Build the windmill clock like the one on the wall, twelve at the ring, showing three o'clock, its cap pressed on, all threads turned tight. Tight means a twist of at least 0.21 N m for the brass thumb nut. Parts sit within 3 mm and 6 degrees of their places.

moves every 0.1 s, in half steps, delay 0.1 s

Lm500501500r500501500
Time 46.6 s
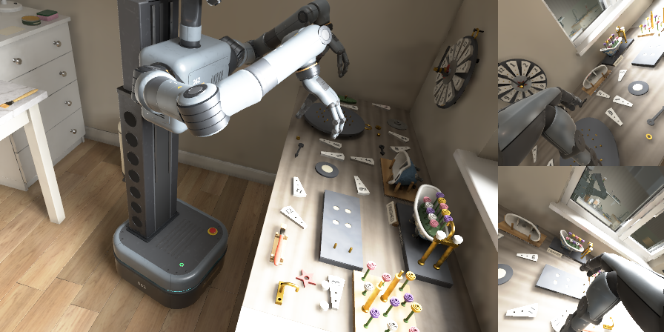C537 R567617468500600500588500452096t517487622i529606624m506607625r482607621e490589412 L597621584500600501413499549096t517513622i529394623m506393625r482393621e522632635

R492504482508510502500t500506502i499494501m500494500r501494500 L503514472497504503500t500495502i499506501m500506500r501506500
R480512454521528507500t500511502i499489501m500488500r501488500 L509538428489512510500t500489502i499511501m500512500r501511500
R469518431528540511500t500512501i499488501m500488500r501488500 L508556389486518515500i499512501m500512500r501512500
R465520422530544511500t500512500i499488500m500488500r501489500 L499560366487520520500t500489500i499512500m500512500r501512500
R459520422532548514500t500510500i499488500m500488500r501488500 L489558356487522520500t500490500i499512500m500512500r501512500
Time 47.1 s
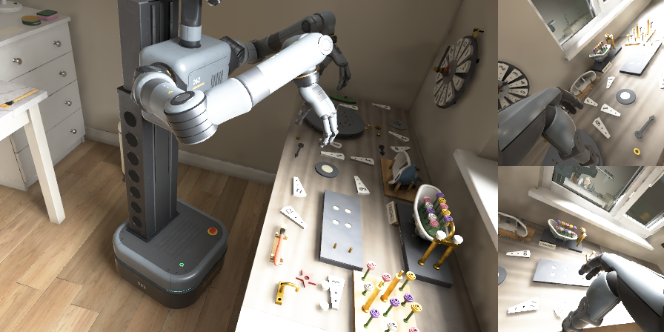C537 R562620458497599516575513435079t517499624i528594625m506595625r483594621e485592408 L598630567490599494418496558080t517502624i528406625m506405625r483405621e525631634

R452520423532552514500t500501500i500501500m500499500r501494500 L482554352490522516500t500490500i500504500m500505500r500505500e551446485
R448520426529552515500t500510500i500496500m500497500r500495500 L477546361493520513500t500496500i500504500m500505500r500505500e554426480
R446520432527550515500t500503500m500497500 L478534378498516510500t500497500e551412477
R449520439523546514500t500503500i500497500m500495500 L483524397503510505500t500499500i500501500m500501500e546400470
R452516450522540511500t500504500i500498500m500498500r500499500 L495512427505502497500t500490500i500505500m500503500e539422466
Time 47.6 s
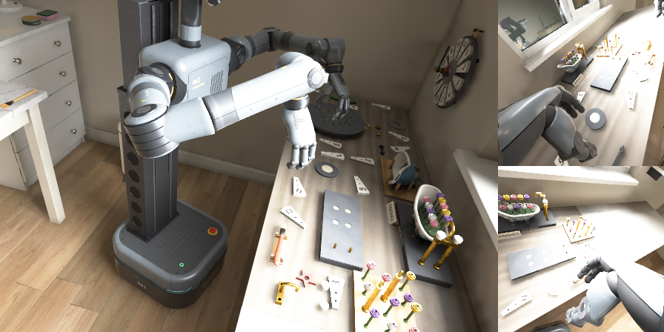C537 R549625439500589545534542416060t517509624i527584625m506586625r484585621e467598399 L592642531475597494431487571060t517492624i527416625m506415625r484416621e539613629

R454512458518536510500t501516498i499492499m500496499 L505504452506496493500t500498500i500501500m500501500e538478468
R454512460518536510500t500499500i500501500m500499500 L512498460508494492500t500494500i500505500m500503500e547524468
R448514459522544513500t500496500i500501500 L527488465511488486500t500503500i500498500m500499500e552536461
R440516457523548514500t499492500 L537474472513478478500m500499500
R439516461524546512500 L541458481512472474500m500499500
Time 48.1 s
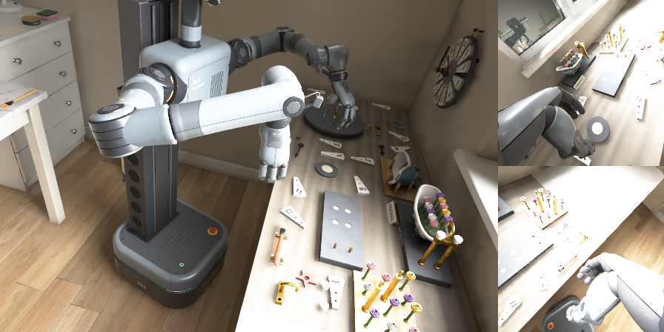C537 R536628428511579560495561421055t517512624i527583625m506584625r484584621e450599397 L596642519484599501425487565053t517488624i527418625m506417625r484416621e552608619

R445514473524544510500 L537448490510468476500
R454512485524540510500 L528448494505464479500
R466510496523536506500 L512458491500464484500
R476510505522532501500 L494470480496464489500
R487508513524528495500 L477482474493466494500e524498467
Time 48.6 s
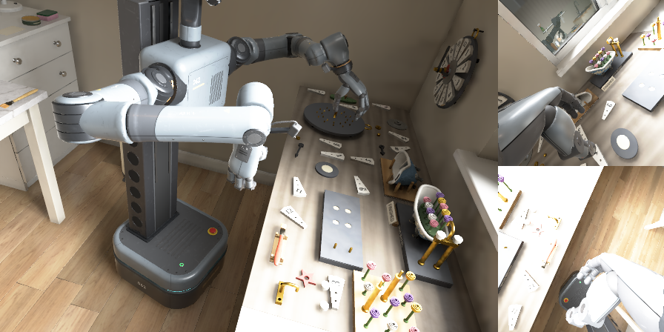C537 R524632424532566568464575445057t517510623i527583625m506584625r484584621e432596400 L604629515502600504407500537057t517490624i527416625m506416625r484416621e561610609

R501506521525524489500 L462496470494470499500e523498464
R513504530526522486500 L452510470495472503500
R526502537527520482500 L449518474497472505500
R536498537526520475500 L449520480497474503500e517494471
R547492538528520470500 L455522489500478502500e509480480
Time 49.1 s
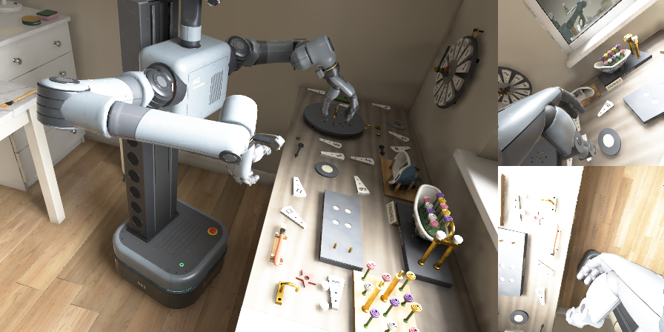C537 R529632432557540572466591476057t517510623i527583625m506584625r484584621e422591405 L591631507501600500400501507057t517490624i527416625m506416625r484416621e568610597

R553484537527522465500 L464516496500482502500e506482483
R559478530525526463500 L480510497500490502500e504490493
R561474521526530461500 Le500494498
R560470506524536460500
R558466489521542464500
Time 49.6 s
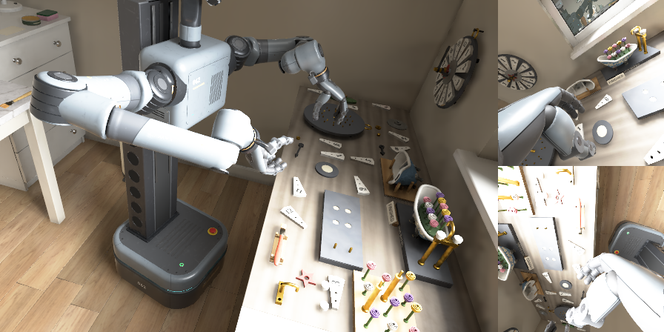C537 R544625439579503562494600503057t517510623i527583625m506584625r484584621e420590406 L586634507500600500400500499057t517490624i527416625m506416625r484416621e569608595

R552466473520548466500
R541472465519548472500
R524484469512534484500
R509492480506520491500
R506494483505516495500
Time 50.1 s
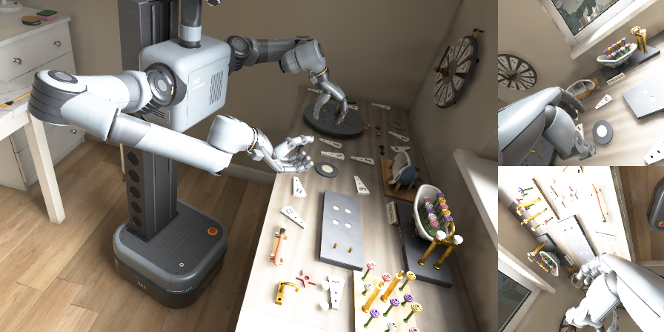C537 R555618430593476527520597515057t517510623i527583625m506584625r484584621e419590407 L586634507500600500400500499057t517490624i527416625m506416625r484416621e569608595

R504496482505514497500
R506496483505514497500
R506498485505514497500
R506496485505514495500
R504494482505514495500e499510496
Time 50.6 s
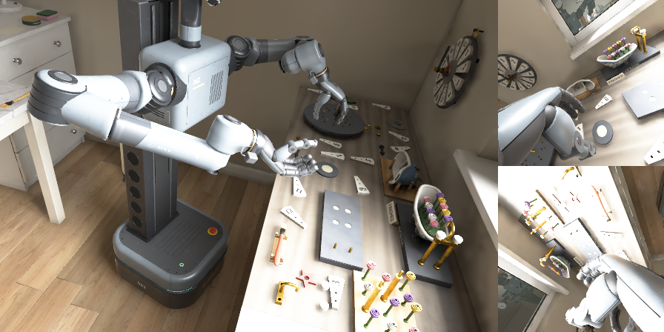C537 R557617425595472513525595517057t517510623i527583625m506584625r484584621e419590407 L586634507500600500400500499057t517490624i527416625m506416625r484416621e569608595

R500498465510526494500e496506499
R495502433517546496500e493502503
R488504413523560497500e497494503
R473518405529566501500
R461516404531568501500
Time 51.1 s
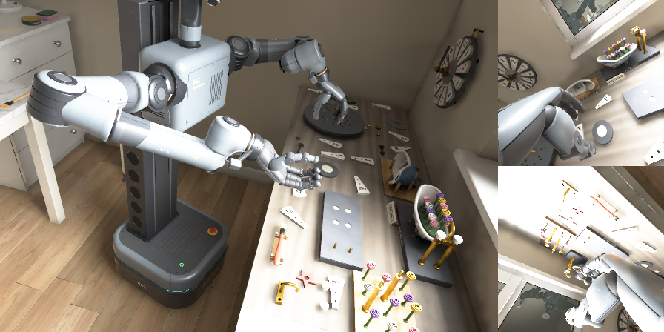C537 R554618405589471466537591519057t517510623i527583625m506584625r484584621e418590407 L586634507500600500400500499057t517490624i527416625m506416625r484416621e569608595

R449524404534568504500
R438524407538568503500e498466516
R428522413542570498500e499454522
R422518422543570494500e500452527
R416514429544570488500e493454531
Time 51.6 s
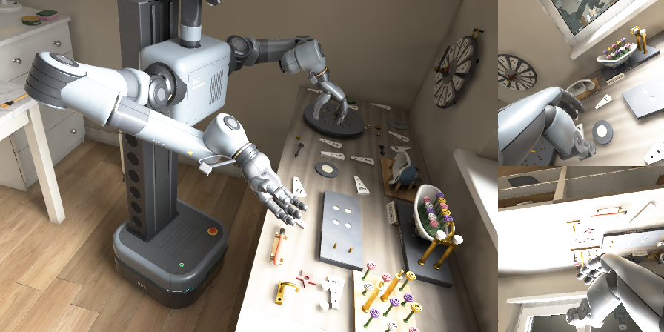C537 R536625379549495413551583524057t517510623i527583625m506584625r484584621e418580412 L586634507500600500400500499057t517490624i527416625m506416625r484416621e569608595

R414510437547570482500
R412504444547570476500
R413500453548572470500
R416498464548572464500e479478530
R422496473547570460500
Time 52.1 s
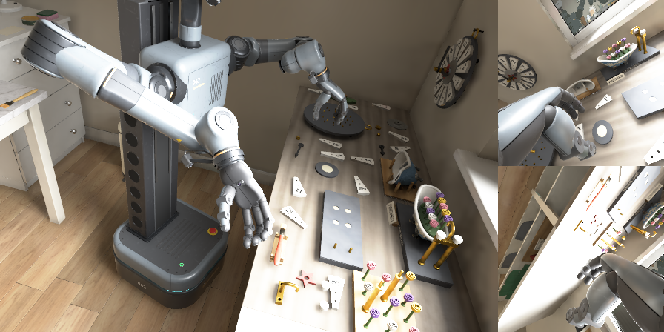C537 R513628365495529404578561514057t517510623i527583625m506584625r484584621e415571420 L586634507500600500400500499057t517490624i527416625m506416625r484416621e569608595

R428494481545570455500
R437492487544570453500
R446490493543568448500
R453490499543564448500e467508527
R460488503543562448500e464516520
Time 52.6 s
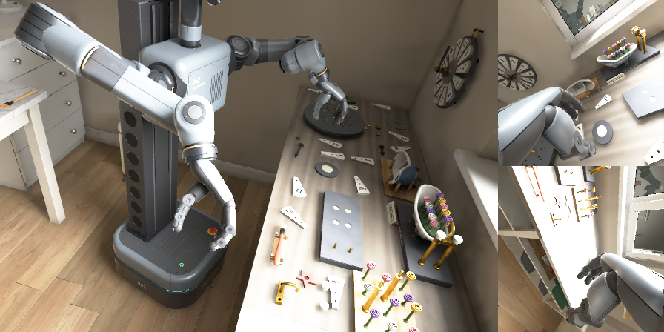C537 R494627362466574442594522474057t517510623i527583625m506584625r484584621e408567430 L586634507500600500400500499057t517490624i527416625m506416625r484416621e569608595

R468488507543558448500e465520516
R473488508540554452500e469516519
R480486508540550454500
R484484508537548457500e477514519
R490488506528536468500e479520509
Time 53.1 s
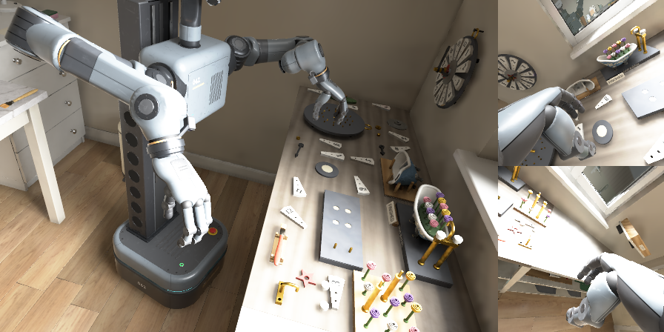C537 R488625366490599490573500432057t517510623i527583625m506584625r484584621e399571435 L586634507500600500400500499057t517490624i527416625m506416625r484416621e569608595

R497496503514516485500e489512502
hold
hold
hold
Lt500501500i500499500
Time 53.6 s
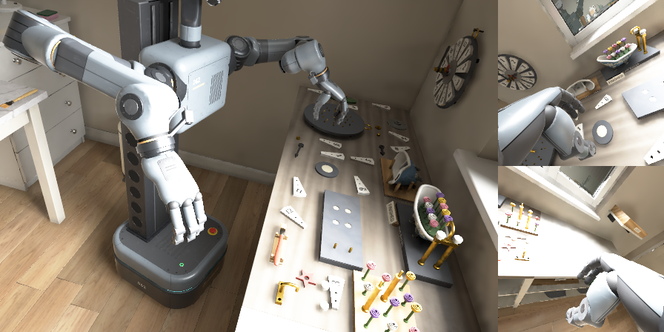C537 R487624367500600500565500424057t517510623i527583625m506584625r484584621e396574437 L586634507500600500400500499057t517490624i527416625m506416625r484416621e569608595

Lt500506500i501493501m500496500r501507499
Lt500514500i501487501m500489501r502526489
Lt500519499i502481499m500482501r503541466
Lt500517498i501488499m500482500r502534452
Li501492498m500488499
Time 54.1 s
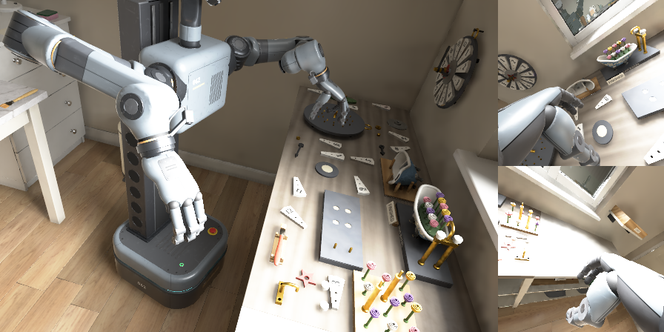C537 R487624367500600500565500424057t517510623i527583625m506584625r484584621e396574437 L586634507500600500400500499094t517509623i529397625m506399626r487457588e569608595

Lr500503482
Lr500501494
Lr500499496
Li500499500r500499497
hold
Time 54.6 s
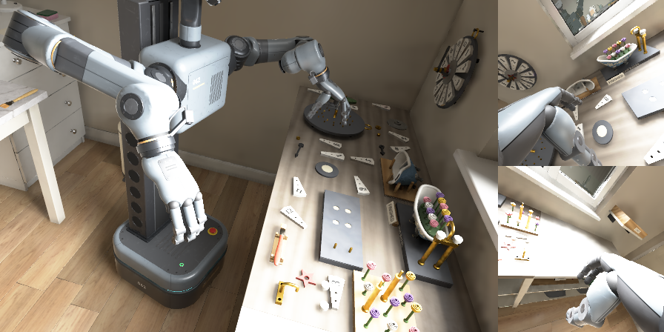C537 R487624367500600500565500424057t517510623i527583625m506584625r484584621e396574437 L586634507500600500400500499096t517513622i529394624m506393625r487460568e569608595

hold
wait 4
L494500490500498500500t500492502i500503501m500502500
L488502474500494500500t500486502i499508501m500508500e514492468
L476510447500488500500t500484501i499511500m500511499e523480436
L461518421500482500500t500488500i499509499m500511500e528464406
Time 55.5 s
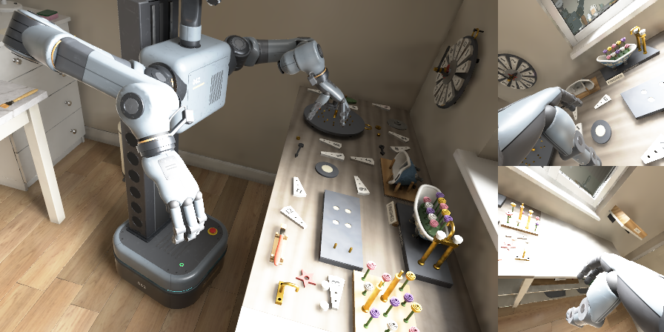C537 R488624367500600500565500424057t517510623i527583625m506584625r484584621e397573437 L585634504500600500400500497091t517505624i528400625m506396625r487460567e570607592

L455538405500478500500t500490499i500505498m500512500e523456384
L452556400500476500500t500494500i499506499m500513500e512448378
L452574400500476500500t500496500m500506500e500452370
L450584400500476500500i499506500m500505500e485456363
L450590400500476502500t500498500i500501500m500501500e469460361
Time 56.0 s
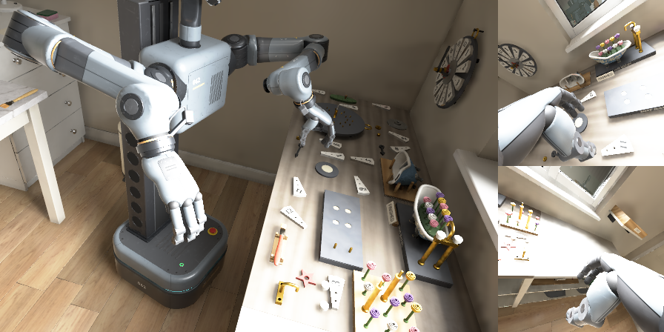C537 R487624367500600500565500424057t517510623i527583625m506584625r484584621e396573437 L571649477500600501403500474059t517490624i527414625m506415624r487460567e573593553

R498500500 L452586400498476501500t500490499i500504500m500505499r500500498e454472362
L455576405498478500500t500498500i500502500m500501500r500500499e451504375
L458564416498480500500t500491500i499507500m500505500r500500498e453536392
L469542439498486501500t500505500i500501500m500499500r500500501e465532430
L482520465498492501500m500499500e480520464
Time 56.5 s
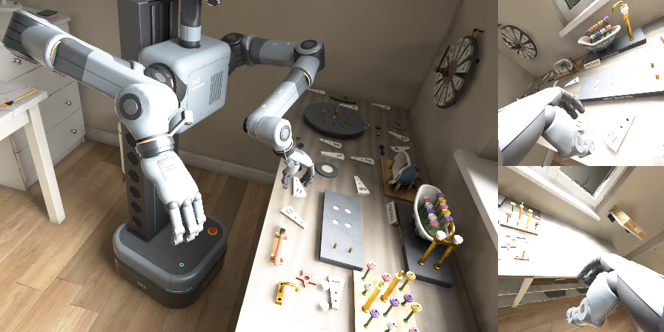C537 R487624367500600500565500424057t517510623i527583625m506584625r484584621e396574437 L560668454501600501410501456049t517484623i527418625m506419624r487460566e563593525

L491506486
hold
hold
hold
L504510499
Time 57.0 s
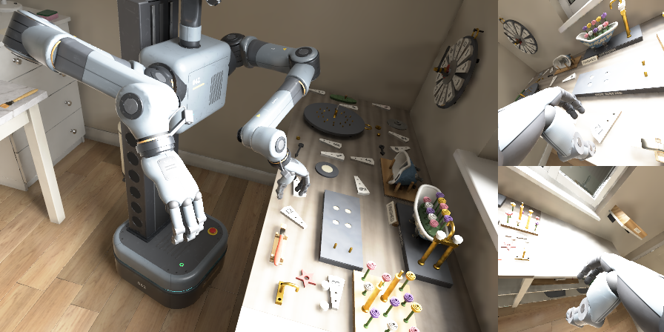C537 R487624367500600500565500424057t517510623i527583625m506584625r484584621e396574437 L558671449500600500412500452054t517489623i527418625m506418624r487460567e560596520

L511524498
L517542496500498500500
L522556493
L521558491500498500500
L516556493
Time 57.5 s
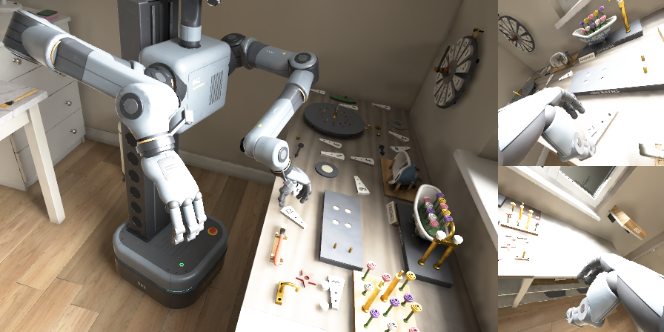C537 R487624367500600500565500424057t517510623i527583625m506584625r484584621e396574437 L561679448500600500412500452054t517489623i527418625m506418624r487460567e560601519

L509544498
L502534500
L500522500e497504497
L500514502
hold
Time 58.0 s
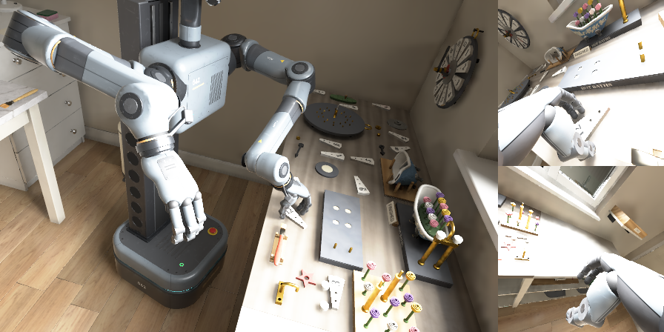C537 R487623367500600500565500424057t517510623i527583625m506584625r484584621e396574437 L564689447501600500413501451054t517489623i527418624m506418624r487460567e559607517

L500514500t500500501m500499501
Li500499500
hold
Lt500497500i500503500m500502501
L500506500t500495500i500505501m500504501
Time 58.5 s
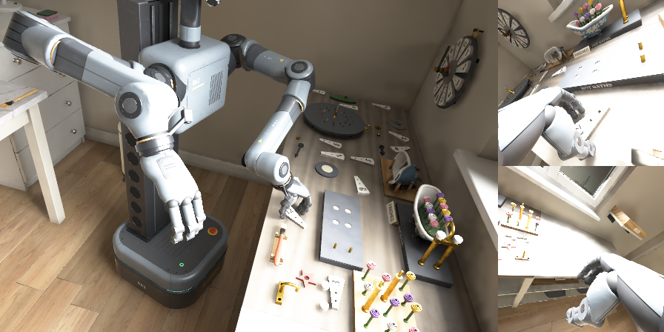C537 R487623367500600500565500424057t517510623i527583625m506584625r484584621e396574437 L564689447501600500413500451054t517489624i527418624m506418624r487460567e559607517

L498498500i500505500
L498496500t500495500i500505500m500505500
Lt500496500i499506500m500506500
L500498502t500496500m500506500
Lt500496500i500505500m500505500
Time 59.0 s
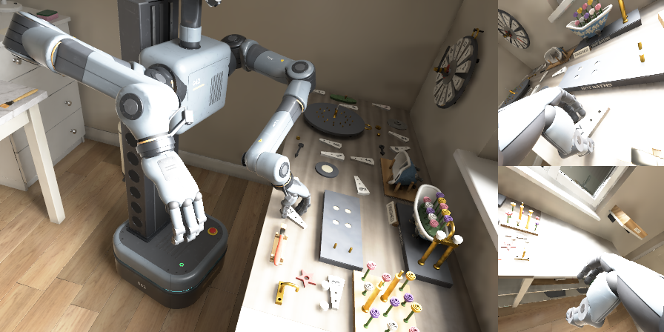C537 R487624367500600500565500424057t517510623i527583625m506584625r484584621e396574437 L563688447500600500413500451039t517482624i526427625m506426625r487460567e559606517

L500502500t500496500i499506500m500506500
L500504500t500496500i499506500m500506500
L500506500t500500499i500501500m500503500
L500508500t501490498i500505498m500504498r500500499
Lt502479495i499509497m500507496r500500497
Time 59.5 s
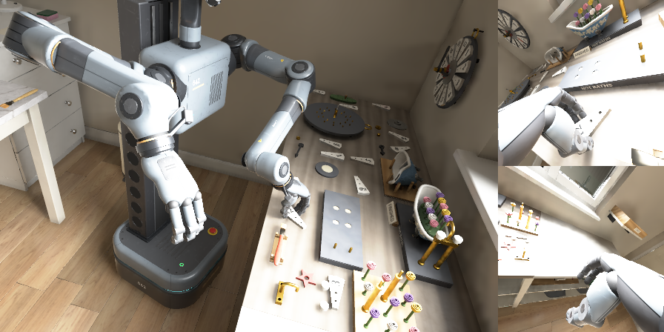C537 R487624367500600500565500424057t517510623i527583625m506584625r484584621e396574437 L564689447501600500413501451034t517481624i526431625m506430625r487460567e559606517

Lt502472493i499513497m500511496
Li499511497r500500497
L501504502t503473493i499512497m500511497r500500497
Lm500512496r500500497
Lr500500497
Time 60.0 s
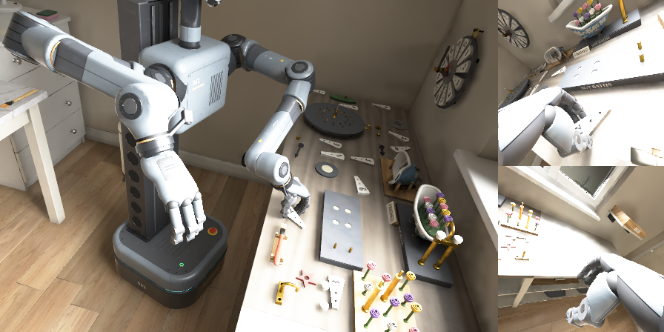C537 R487624367500600500565500424057t517510623i527583625m506584625r484584621e396574437 L563689447500600500413500451030t516478623i525432624m506431624r487460562e559607517

hold
Lr500499497
hold
L500500502
L500492502r500499498
L500468500
